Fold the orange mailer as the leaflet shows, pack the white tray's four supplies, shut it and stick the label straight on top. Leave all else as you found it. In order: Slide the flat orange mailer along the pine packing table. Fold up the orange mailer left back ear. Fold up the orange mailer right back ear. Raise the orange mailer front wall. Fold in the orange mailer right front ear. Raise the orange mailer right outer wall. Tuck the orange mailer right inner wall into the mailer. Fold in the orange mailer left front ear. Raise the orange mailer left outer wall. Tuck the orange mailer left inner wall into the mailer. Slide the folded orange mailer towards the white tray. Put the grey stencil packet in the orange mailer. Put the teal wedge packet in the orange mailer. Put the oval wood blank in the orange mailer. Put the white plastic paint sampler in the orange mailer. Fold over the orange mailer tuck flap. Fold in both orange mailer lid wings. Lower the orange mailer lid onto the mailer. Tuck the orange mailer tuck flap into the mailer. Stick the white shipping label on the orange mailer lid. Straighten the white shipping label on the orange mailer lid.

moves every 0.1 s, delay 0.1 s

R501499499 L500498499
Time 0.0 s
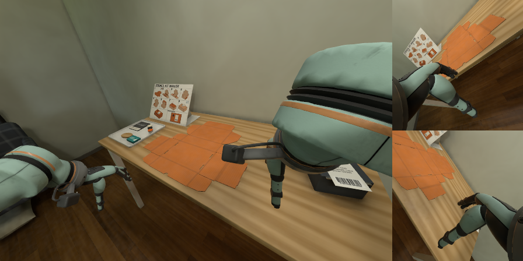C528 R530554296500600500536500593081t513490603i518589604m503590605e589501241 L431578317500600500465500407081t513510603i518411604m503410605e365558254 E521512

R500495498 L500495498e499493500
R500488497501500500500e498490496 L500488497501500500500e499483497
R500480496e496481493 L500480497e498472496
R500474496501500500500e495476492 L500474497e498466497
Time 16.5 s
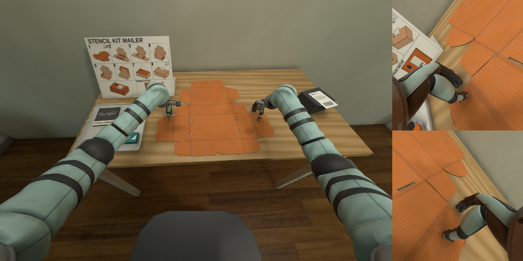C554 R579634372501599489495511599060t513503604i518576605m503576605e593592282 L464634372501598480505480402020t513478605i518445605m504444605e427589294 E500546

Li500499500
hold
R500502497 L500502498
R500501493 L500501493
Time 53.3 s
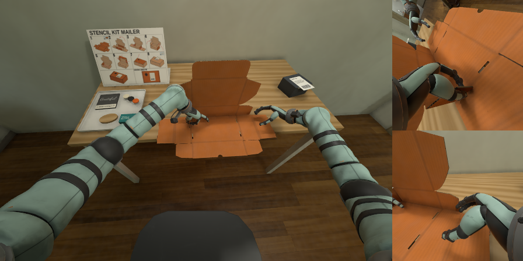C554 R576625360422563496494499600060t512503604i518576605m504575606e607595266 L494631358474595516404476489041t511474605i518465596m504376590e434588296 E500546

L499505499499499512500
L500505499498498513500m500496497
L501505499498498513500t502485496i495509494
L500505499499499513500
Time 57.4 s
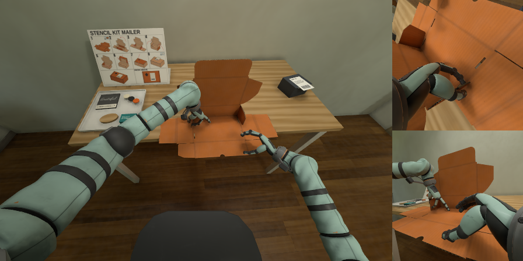C554 R547626320414546521494449586060t513503604i517576606m504575606e583620219 L494631359453587514412455487049t513472604i524456601m503366579e444582301 E500546

R481520509514500502500e474509512
R491498521502499500500e497503521
R497475520495498499500e512498517
R499461519493498499500e525494517
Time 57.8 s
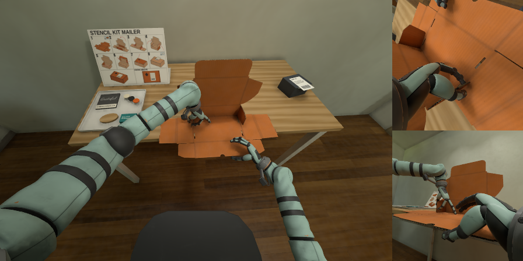C554 R540631324413541528494436576063t513500604i517576606m504575606e579622225 L494631358453587514412455487049t513472604i524456601m503366579e444582300 E500546

R498461526492499500500t500504501
R497469535492499500500t500506501
R497481542493498500500t499507501
R496493544493498500500t498509501
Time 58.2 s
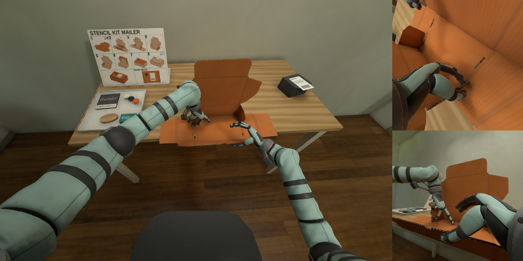C554 R539617337413544521492445583065t514498604i517576606m504575606e589618241 L494631359453587514412454487049t513473604i524456601m502366579e444582301 E500546

R497503541493499499500t497510501
R498508532495500499500
R499505517t496509500
R505499498t496508500
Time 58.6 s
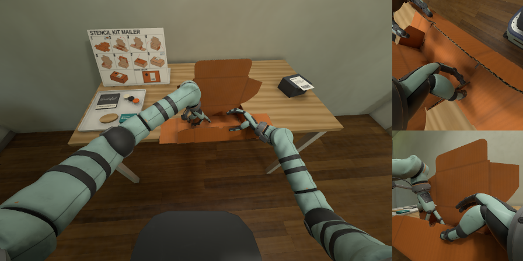C554 R537619351412546514489453587062t515501605i517576606m504575606e588614254 L494631358453587514412454487049t513473604i524456601m502366579e444582300 E500546

R518490476t496508500
R532491462500500500500
R544503457t496503500
R552514461
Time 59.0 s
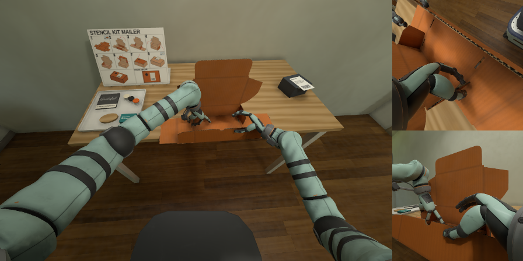C554 R547617340413547515490453588055t512508605i517576606m504575606e597614240 L494631358453587514412454487049t513473604i524456601m502366579e444582300 E500546

R558519474t499499500
R551515497t502495500
R526502533
R497490553t502495500
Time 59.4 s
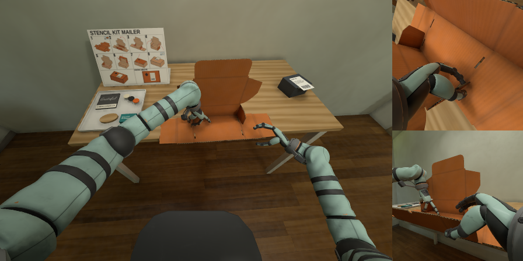C554 R569623335412546515490453587056t511506605i517576606m504575606e600611242 L494631358453587514412454487049t513473604i524456601m502366579e443582301 E500546

R471485544t501498500
R455487523t501500500
R449496500t502501500
R456503488t503502500
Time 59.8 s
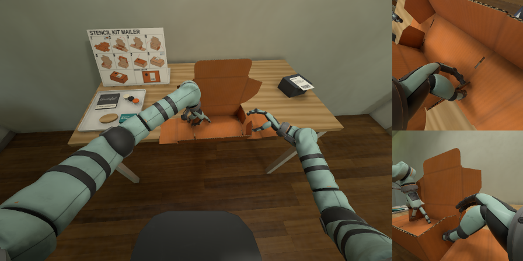C554 R555618350412546514489453587061t511501604i517576606m504575606e595612251 L494631358453587514412454487049t513473604i524456601m502366579e444582300 E500546

R476503491
R502499501t502501500
R528495511
R547492512
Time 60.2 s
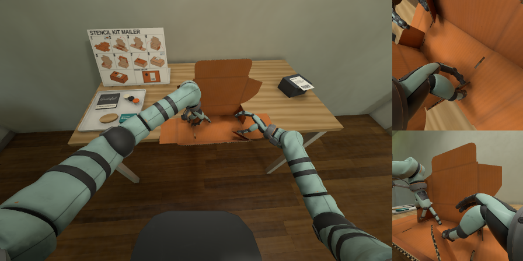C554 R550619348413546514489453587059t514504605i517576606m504575606e595612251 L494631358453587514412454487049t513473604i524456601m502366579e444582300 E500546

R555493500t499499500
R550498484501501500500
R535508467505502500500
R521518456509502500500
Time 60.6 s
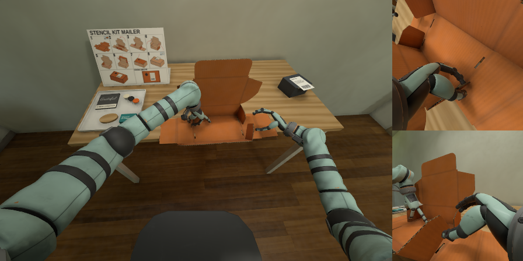C554 R571618345413546516490451587060t513503605i517576606m504575606e601610245 L494631358453587514412454487049t513473604i524456601m502366579e443582300 E500546

R514526455510502501500
R510533460510502501500
R505542467510502501500
R500541477508501501500
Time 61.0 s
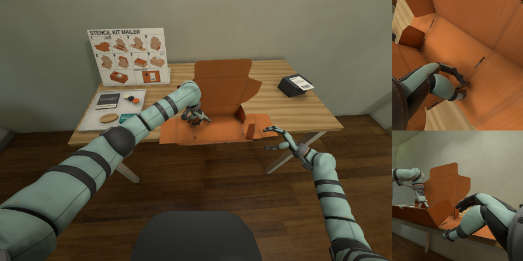C554 R577630327413542526494438579060t513503605i517576606m504575606e593616231 L494631358453587514412454487049t513473604i524456601m502366579e444582300 E500546

R498523489
hold
hold
R500500500500500500500
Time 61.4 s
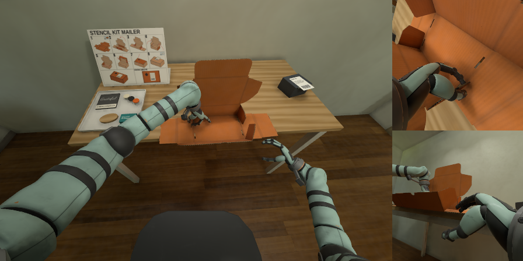C554 R577639323413540529495434575060t513503605i517576606m504575606e591617231 L494631358453587514412454487049t513473604i524456601m502366579e444582300 E500546

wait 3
R500499500
R501499501
hold
hold
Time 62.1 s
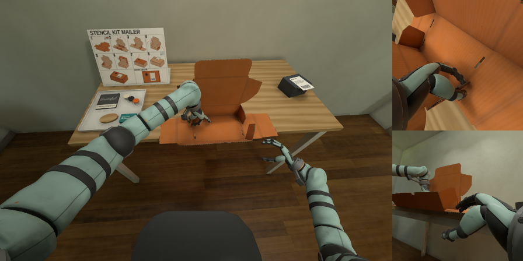C554 R577639323413540529495434575060t513503605i517576606m504575606e591617231 L494631358453587514412454487049t513473604i524456601m502366579e444582300 E500546

L498506499498500512500
L499505499498500513500
L499505499
hold
